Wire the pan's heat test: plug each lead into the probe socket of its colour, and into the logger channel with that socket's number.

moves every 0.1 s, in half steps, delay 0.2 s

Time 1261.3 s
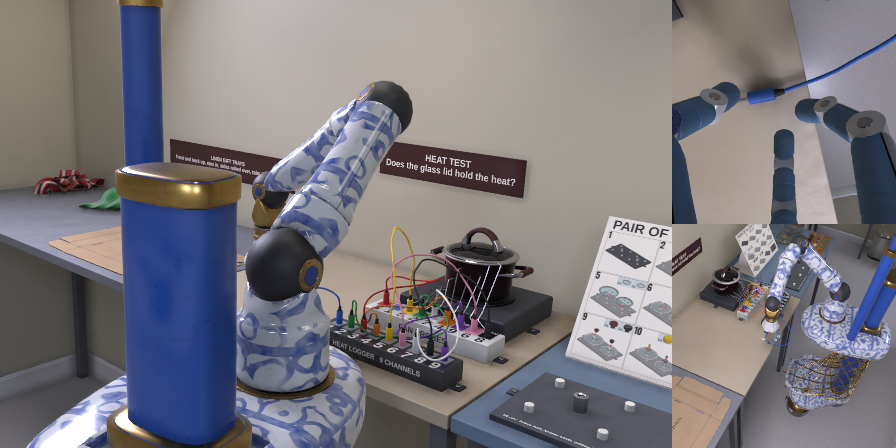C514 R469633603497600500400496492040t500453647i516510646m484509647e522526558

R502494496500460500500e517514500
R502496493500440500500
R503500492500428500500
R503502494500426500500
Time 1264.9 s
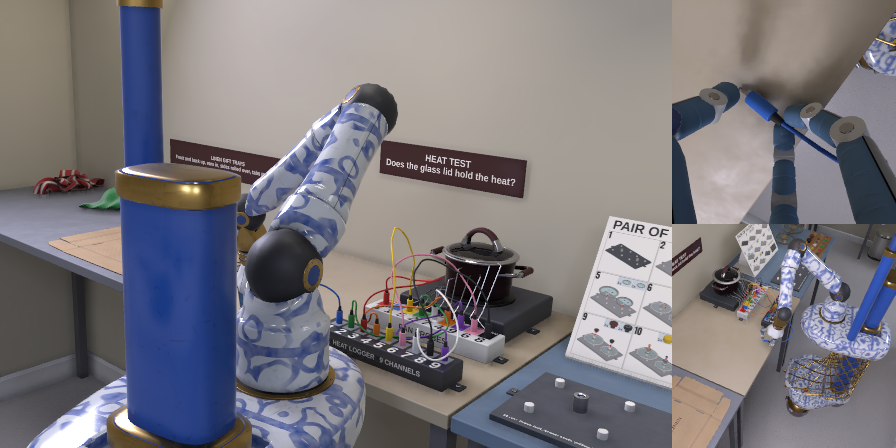C514 R470640601519596520434527430027t500453647i507504647m492504647e517527562

R496494498545500457500e390526541
R497494500538500464500
R499496499523500478500
hold
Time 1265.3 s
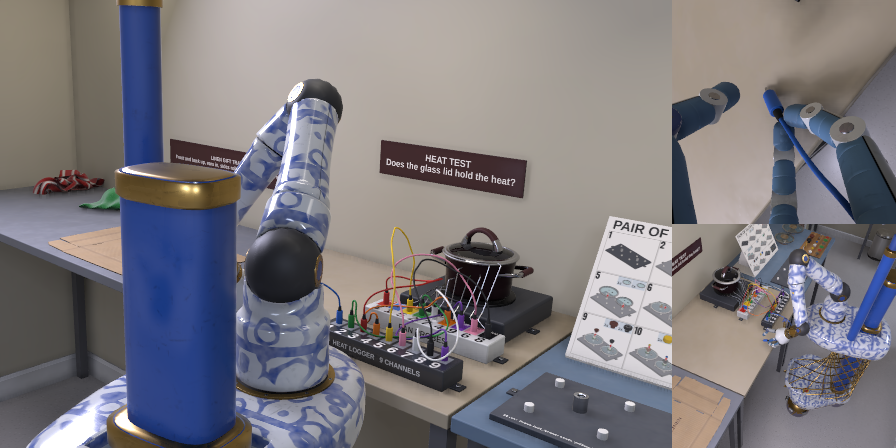C514 R470638601546574550450567446027t500453647i507504647m492504647e493526569

hold
hold
hold
Rt500511500
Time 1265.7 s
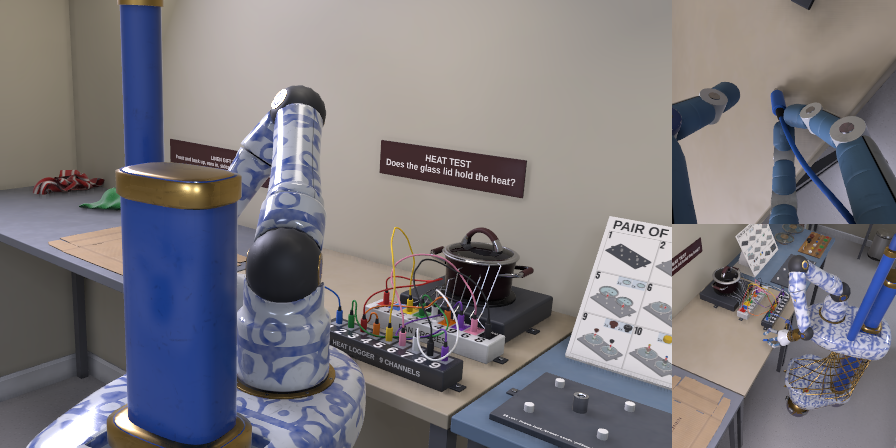C514 R470638601550567554454574451027t500453647i507504647m492504647e486530572

Rt500520503
Rt500517504
Rt500518502
Rt500521498
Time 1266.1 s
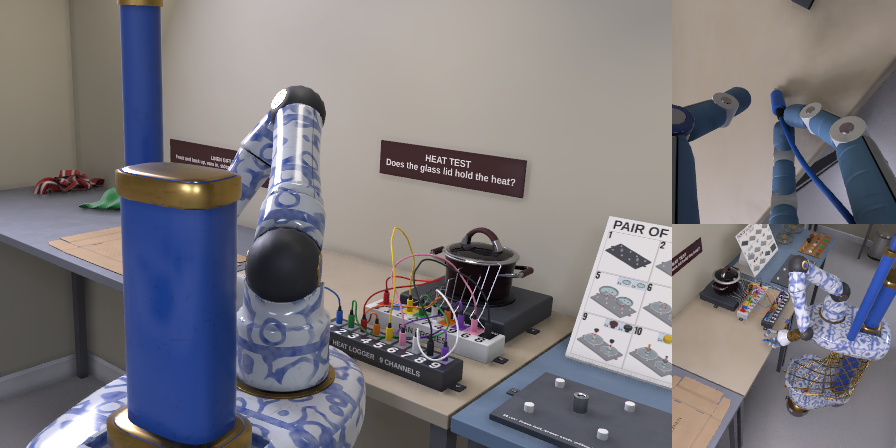C514 R470638601550567554454574451017t500469649i507504647m492504647e486530572

Rt500518497
Rt500511497
hold
Rt500504497i499499499m501499499
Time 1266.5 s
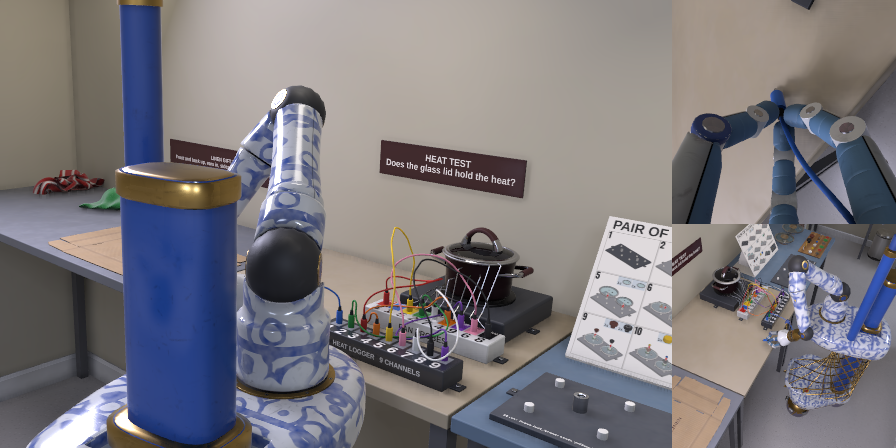C514 R470638601551567554454574451004t500488648i507505647m492505647e486530572

Rt500505497i499498499m502498499
Rt500506497i499497499
Rt500506497i498496499m503497498
R500498500i498495499m503496498
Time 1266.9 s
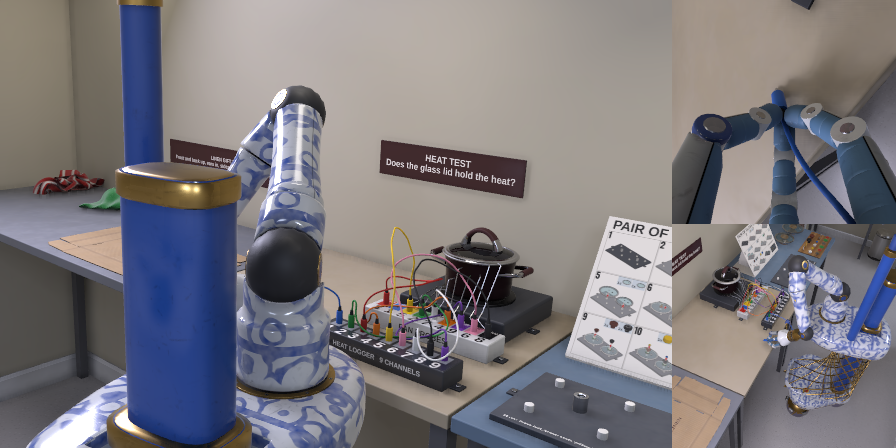C514 R470638601551567554454574451003t500490646i507505647m493505647e486530572

R500490500i498494498
R500480500500502503500
R506462500500504506500
R513444505498506510500
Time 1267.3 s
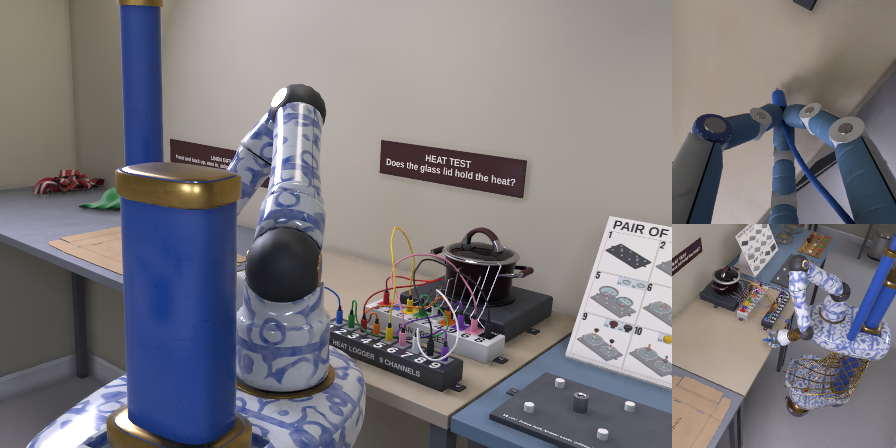C514 R470636601550567554454574451002t500490646i507504647m493504647e486529571

R528424509498510518500e560424421
R543410514496514525500e572412390
R559400516496518531500e566408360
R566394520495522535500e545416347
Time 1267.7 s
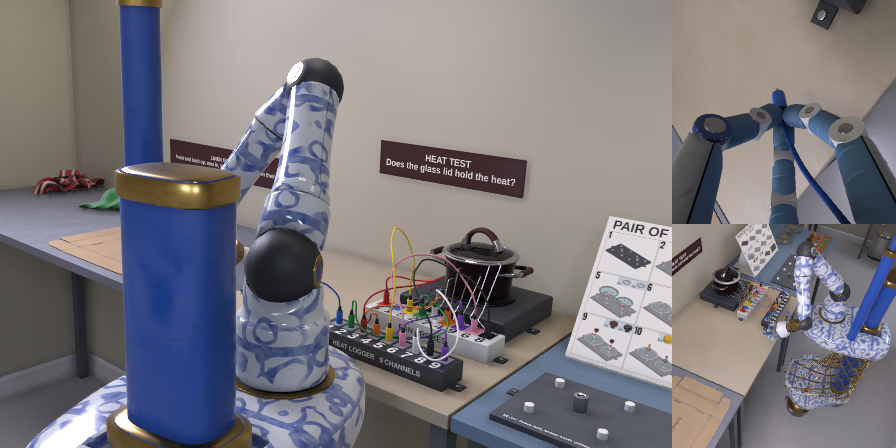C514 R475621603545574549441566454002t500490646i507504647m493504647e497513554

R573400522492524535500e525438361
R579414525493524534500e521464392
R593438531492524532500
R607462534489526532500
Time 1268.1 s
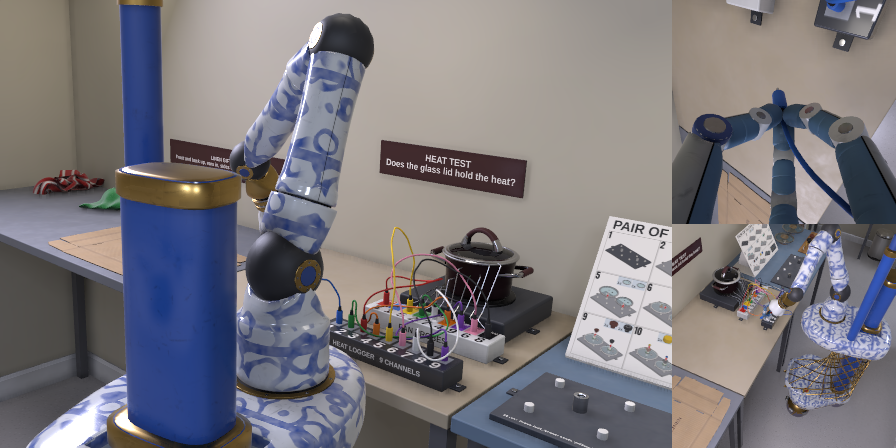C514 R487602606534585541422549461002t500490646i507504647m493504647e504500531

R619484536488526531500
R624496534489526529500
R621504534488528528500
R617512533487528527500
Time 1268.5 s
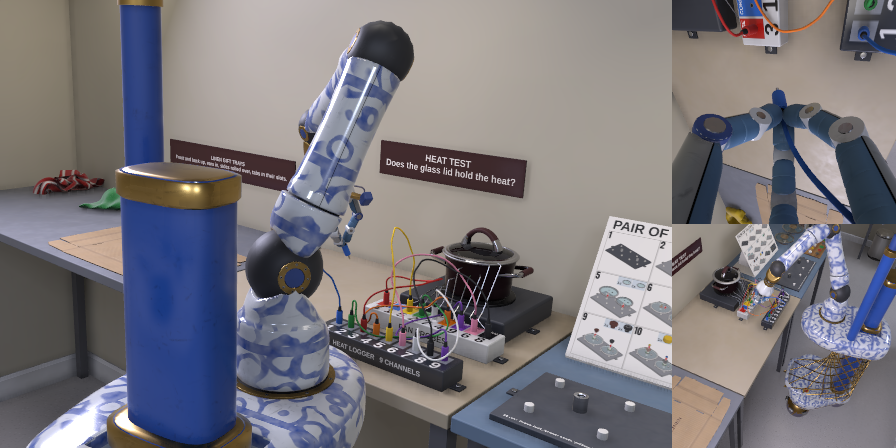C514 R513595614517595527406523476002t500490646i507504647m493504647e523505524

R600534530484528526500
R579556522485528525500
R552574517485526522500e553572544
R531580509485524519500e543570542
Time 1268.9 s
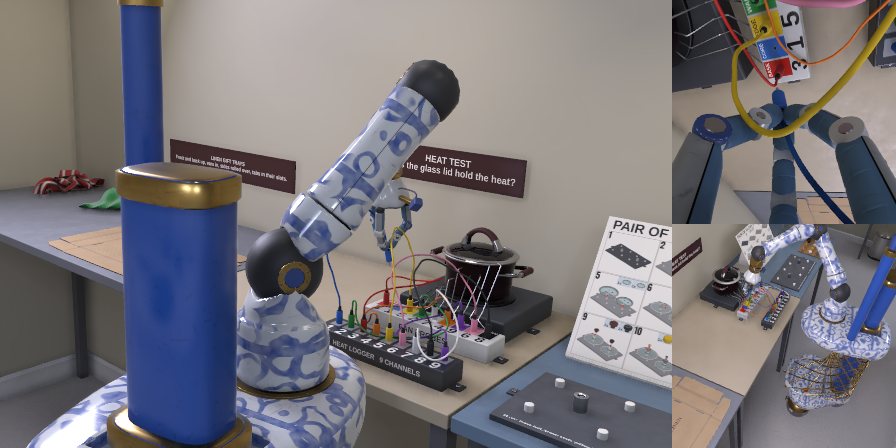C514 R532600619502599516400504492002t500490646i507504647m493504647e536516529

R517570506485520517500
R508552503488518514500
R501532501491514508500
R500518500494508506500
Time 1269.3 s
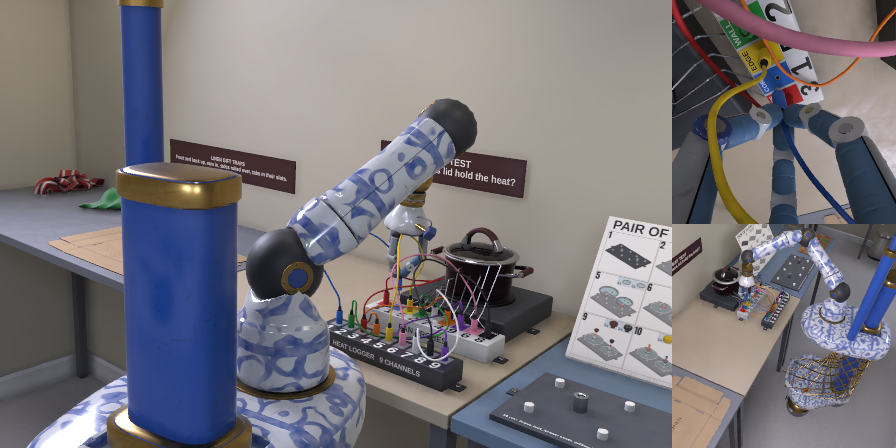C514 R538616621490599505401489509002t500490646i507504647m493504647e546530538

R500508500
hold
hold
hold
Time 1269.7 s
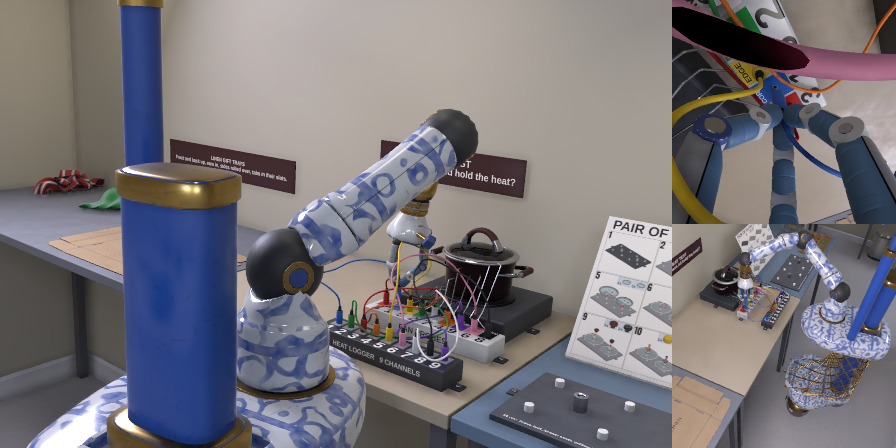C514 R539620621486599502402486515002t500490646i507504647m493504647e547535541

hold
hold
hold
hold
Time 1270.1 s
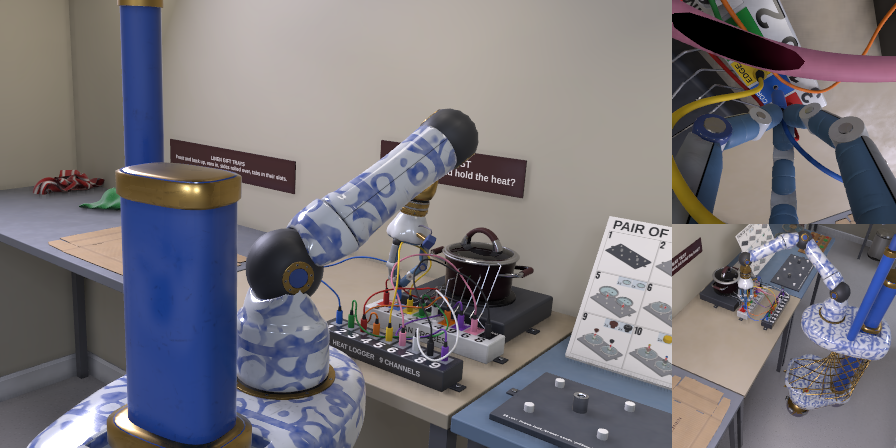C514 R539620621486599502402486514002t500490646i507504647m493504647e547535541

R499502501
R498506504
R498510504
R500510503
R500508500
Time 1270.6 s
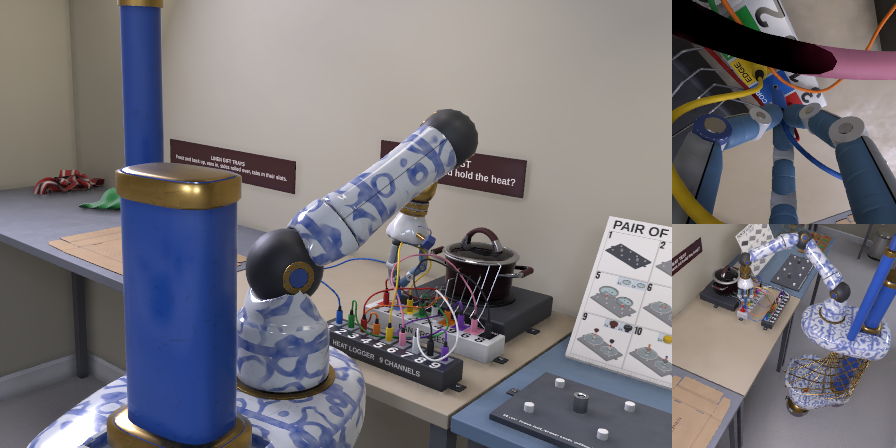C514 R538620621486599502402486514002t500490646i507504647m493504647e547535541

R500506500
R499504499
hold
R500502500
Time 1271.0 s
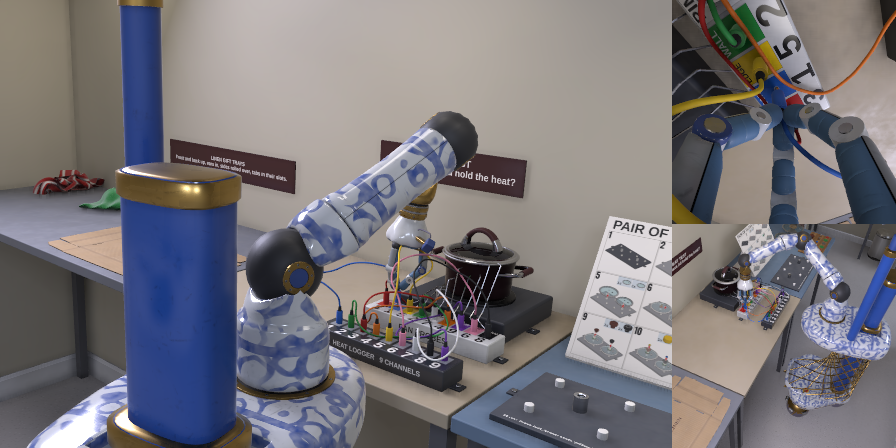C514 R538622622486599502402486514002t500490646i507504647m493504647e547536542

hold
R500502500499500499500
R501504499499500490500
R503506497499500482500
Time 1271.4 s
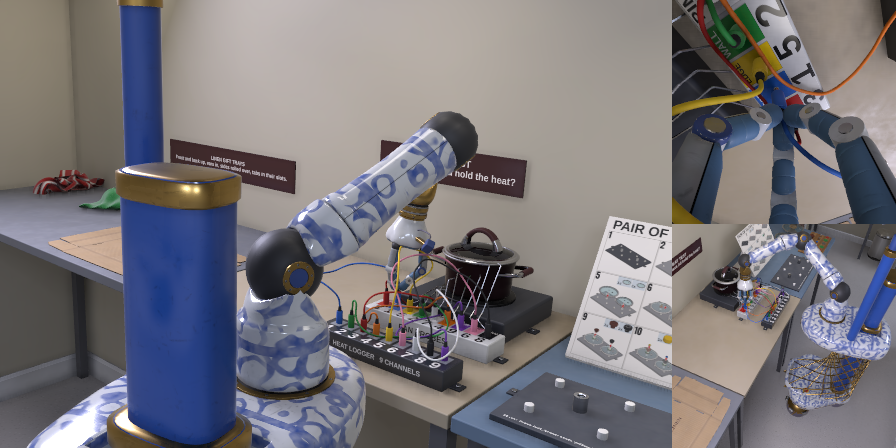C514 R538622622486599502402486514002t500490646i507504647m493504647e547536542

R502512496498500480500
R500520497498500486500t500500501i499500500m500501500
R501526499
R500528500t500501501m501501500
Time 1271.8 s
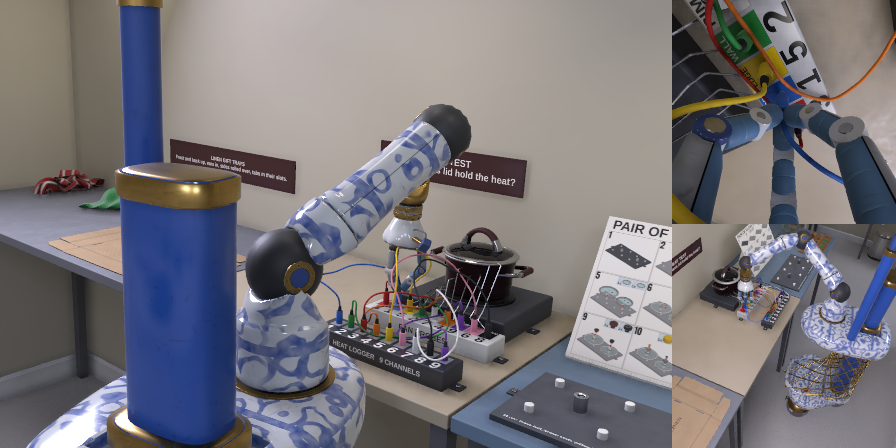C514 R539623621496600501401496515002t500490646i507504647m493504647e544533543

R500526500499500499500t500503500i498500499
R500528500t500504499i498500499m503500500
R500518500t500504498m504499500
R501508499
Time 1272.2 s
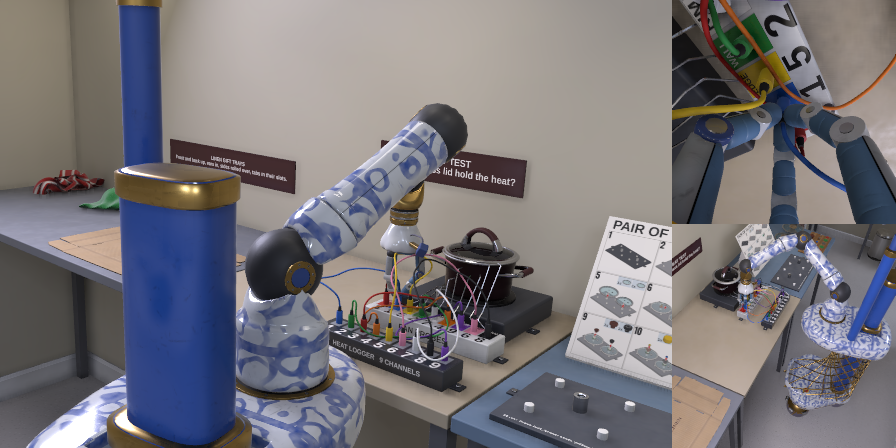C514 R539627621500600501401500515003t500490648i508505647m492505647e544533545

R501502499
R501496499t500500499i499498500m501498499
R501496499i497496499m501497498
Rt500500498i496495498m502495496
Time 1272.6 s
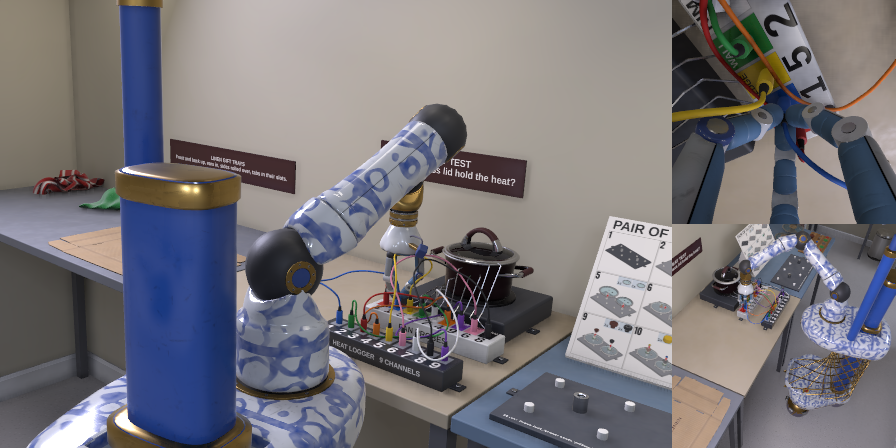C514 R539626621500600501401500515004t500490647i508506647m492506648e543533545

R501498499i495494497m503494495
Rt500501499i494493496m505494495
Rt500498501i504502499m498503500
Rt500496501i506504499m496505501
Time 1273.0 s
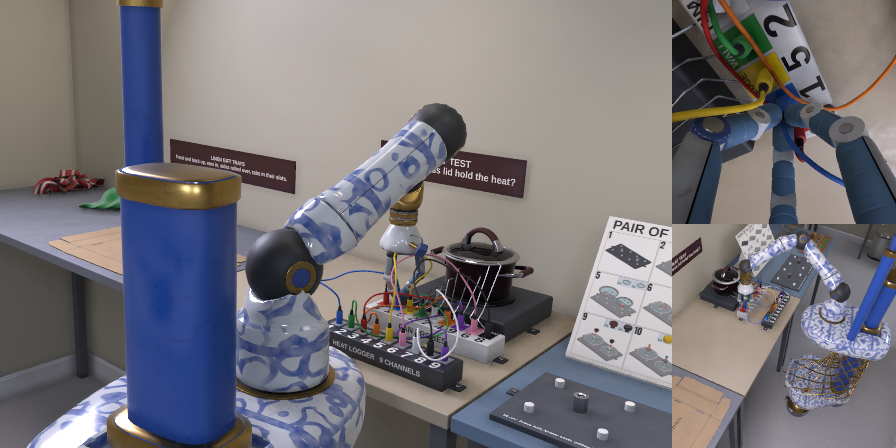C514 R539626621500600500401500515004t500489646i508504647m491503646e543533545

R503496500i506505499m495506501
R500490500t500498500i504503500m496505501
R499478501i501501501
R497456500
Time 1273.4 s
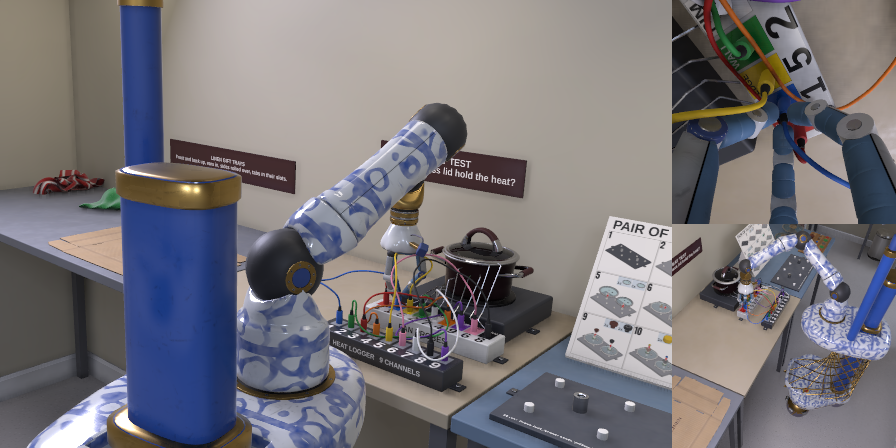C514 R539625621500600500401500515013t500485647i513507646m488507646e543532545

R493434496i499499500e492474483
R489412491m501500500e485464476
R482396487m501498500e477456472
R475386482e470450468
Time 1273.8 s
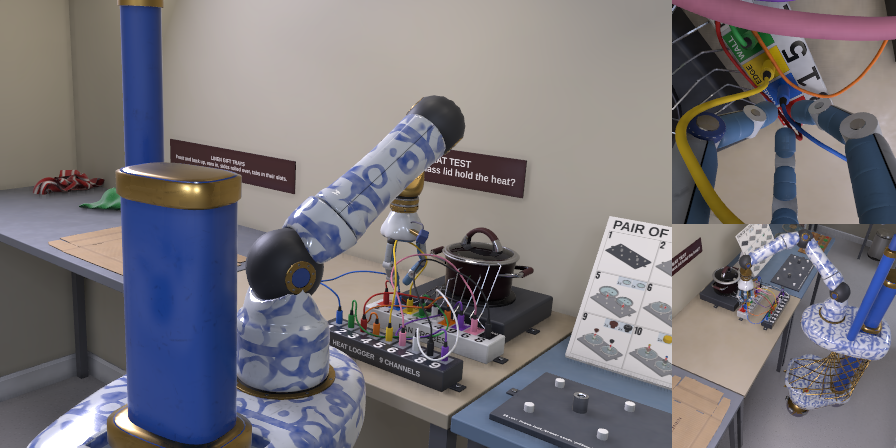C514 R539617621500600500401500515015t500485647i513507647m486509647e542529543

R468386478m501498500e467450468
R456402468e463450464
R439422456e460448458
R420450441e455446449
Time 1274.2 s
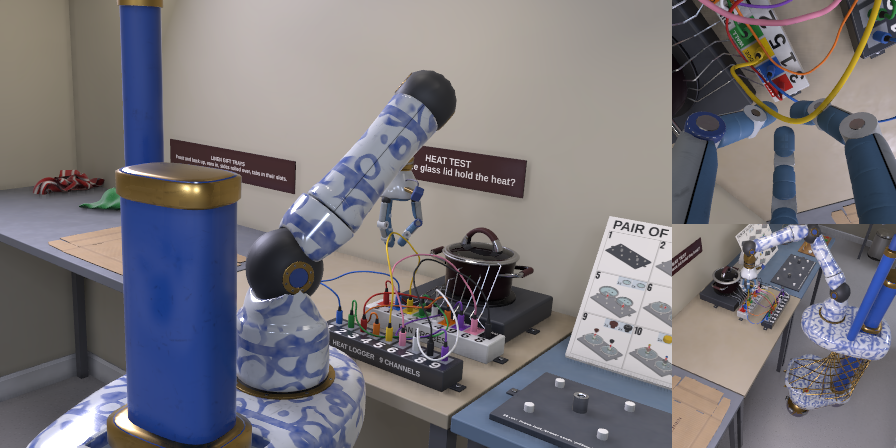C514 R532591616500600501401500515013t500485647i513507646m487507647e534516533

R406472432e446446443
R397484426e438450440
R396486425e431452439
R400486427e428460441
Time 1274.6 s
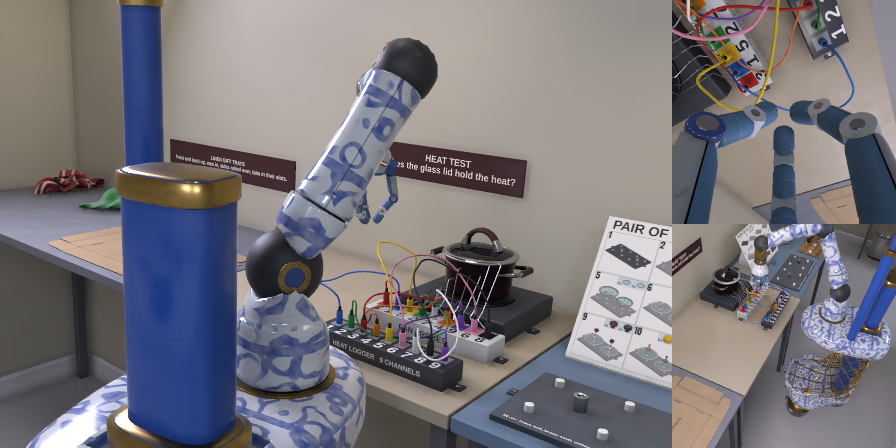C514 R515581604500600501401500514013t500485647i513507646m488507647e522504521

R410488434e438470446
R433494450e464484462
R458496468499502501500
R479498484
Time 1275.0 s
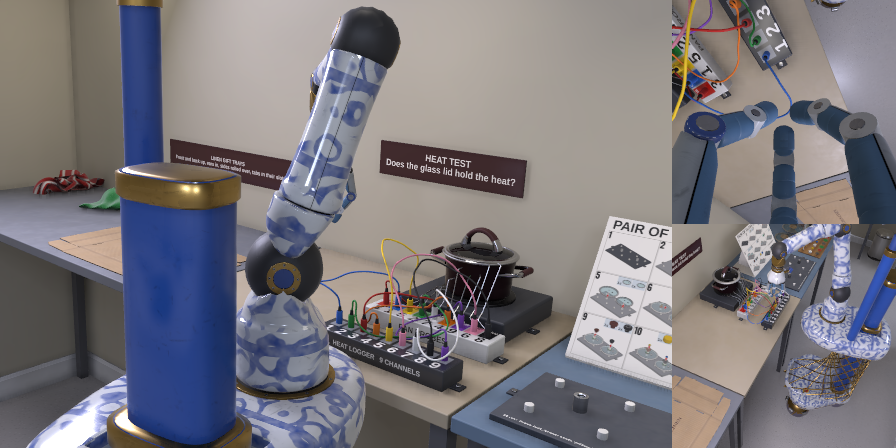C514 R495579589501600501401501514013t500485647i513507646m488507647e509497510

R492498494499500501500
R499500499
hold
Rt500497500i502502500m497502500
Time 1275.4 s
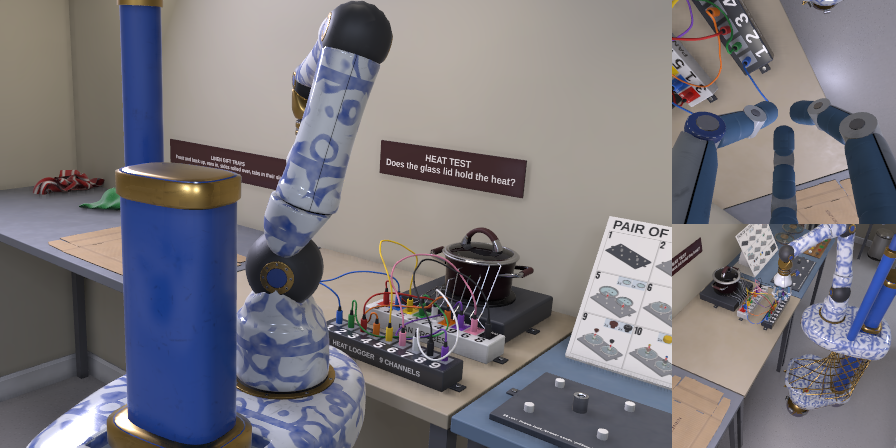C514 R491578586500600501401500515013t500485647i513507646m488507647e509497509

Rt500492500i507505500m493504500
Rt500487500i512507500m488507500
Rt500483500i515509500m485509500
Rt500484500i515508500m485509500
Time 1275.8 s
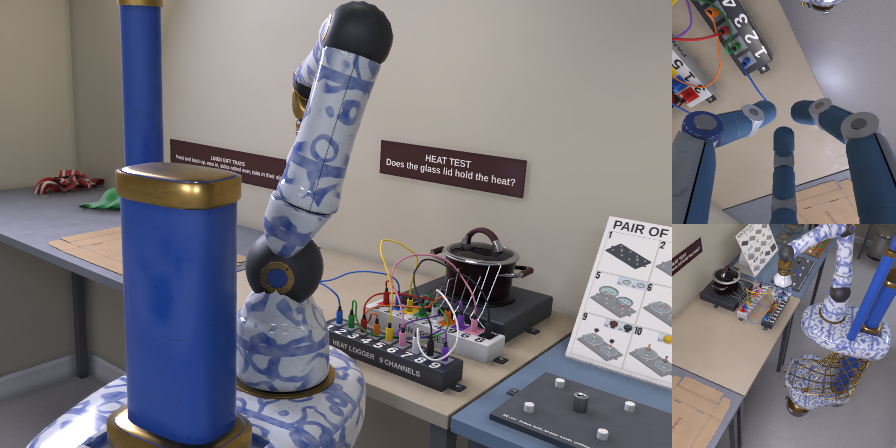C514 R491578586500600500401500515018t500483647i514508646m486508647e509497509

hold
hold
hold
Ri501501500
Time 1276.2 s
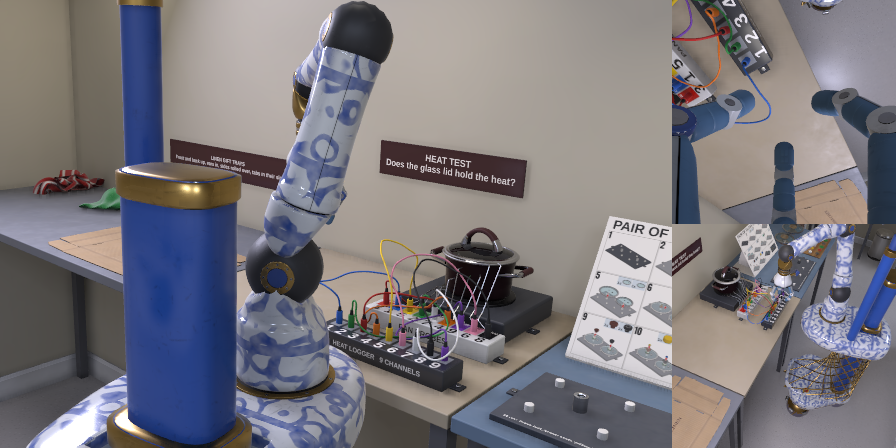C514 R491578586500600500401500515057t500463647i531518646m469518647e509497509

hold
hold
hold
hold
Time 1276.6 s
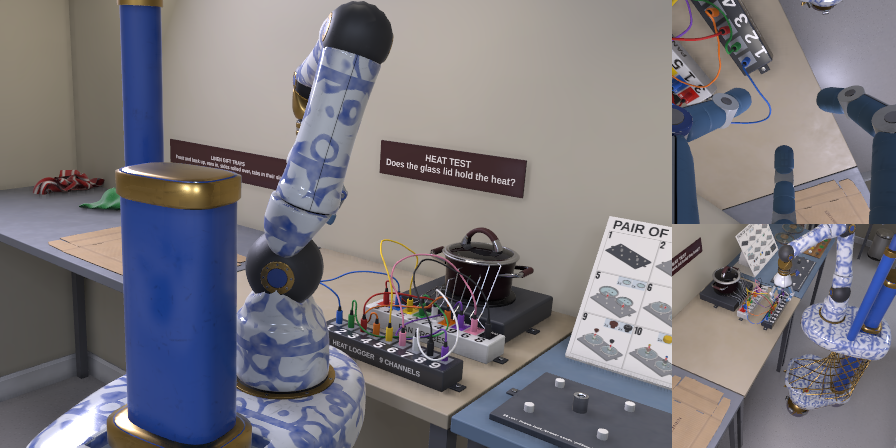C514 R491578586500600500401500515059t500463647i533519646m467519647e509497509

hold
hold
hold
hold
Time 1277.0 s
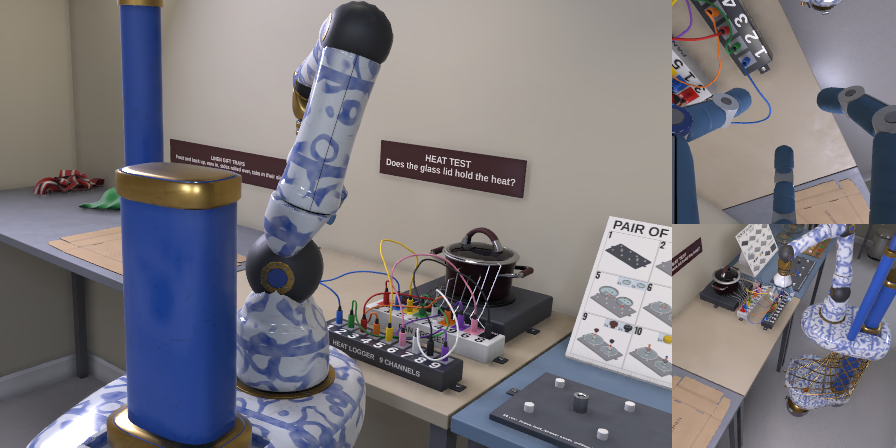C514 R491578586500600500401500515059t500463647i533519646m467519647e509497509

done
